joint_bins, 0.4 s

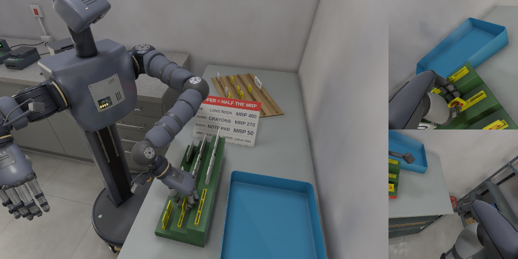R joints 116 94 -80 137 85 -93 52, 369 -360 1155, 0 0 -100, 98 -17 0, 96, tips 15 -12 123, 21 106 124, 4 106 125, -13 107 122, -28 104 102. L joints 88 -2 -98 79 52 -95 110, 577 -65 967, 6 2 -100, -88 -46 -6, 13, tips 15 -32 125, 24 -61 126, 6 -60 125, -10 -41 58, -22 -41 52. Torso joints 711. Base. Camera 884 -344 1641, -51 55 -66, 74 67 -1

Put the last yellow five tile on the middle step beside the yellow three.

128 128 128 128 128 128 128 255 128 128 128 128 128 128 128 128 128 128 128 128 128 128 128 135 130 135 132 133 121 124 42 128 128 128 128 128 128 128 127 128 127 127 132 127 128 131 128 128 128 128
